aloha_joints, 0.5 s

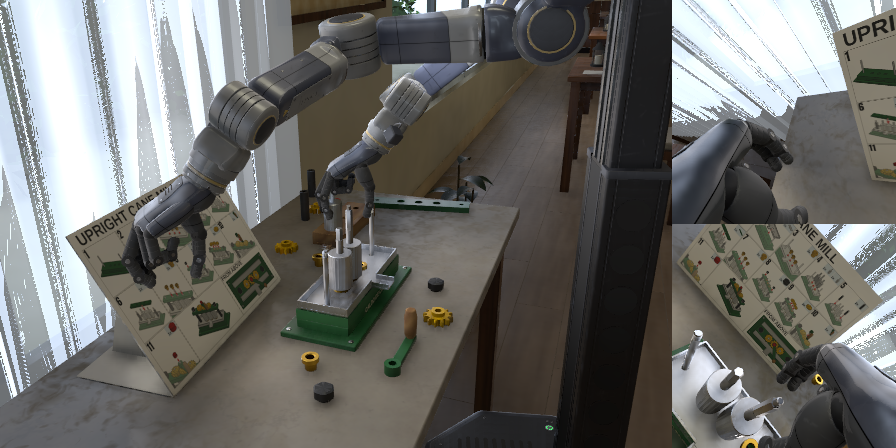R joints 3 50 -86 97 14 -93 82, 405 86 192, 0 1 -100, 100 10 0, 57, tips 15 11 125, 24 83 125, 6 83 126, -10 41 66, -22 40 59. L joints -3 84 99 69 -58 -55 -54, 589 486 252, 0 0 -100, -91 -42 0, 45, tips 15 -17 125, 24 -76 126, 6 -76 125, -10 -41 66, -21 -39 59. Torso joints 679. Base. Camera 241 1200 622, 15 -91 -37, -99 -15 -3
[-0.060, 1.472, 1.721, 1.213, -1.008, -0.953, -0.944, 0.46, 0.015, -0.017, 0.125, 0.024, -0.076, 0.126, 0.006, -0.076, 0.125, -0.010, -0.041, 0.066, -0.021, -0.039, 0.059, 0.044, 0.881, -1.502, 1.698, 0.244, -1.615, 1.430, 0.59, 0.015, 0.011, 0.125, 0.024, 0.083, 0.125, 0.006, 0.083, 0.126, -0.010, 0.041, 0.066, -0.022, 0.040, 0.059, 0.679, 0.000, 0.000, 0.000]

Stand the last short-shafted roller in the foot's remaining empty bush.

[-0.060, 1.472, 1.721, 1.213, -1.008, -0.953, -0.944, 0.47, 0.015, -0.017, 0.125, 0.024, -0.076, 0.125, 0.006, -0.077, 0.125, -0.010, -0.040, 0.066, -0.021, -0.039, 0.059, 0.506, 0.868, -1.649, 1.883, 0.257, -1.517, 1.270, 0.63, 0.015, 0.009, 0.125, 0.024, 0.085, 0.125, 0.006, 0.085, 0.126, -0.010, 0.041, 0.066, -0.021, 0.040, 0.059, 0.679, 0.000, 0.000, 0.000]
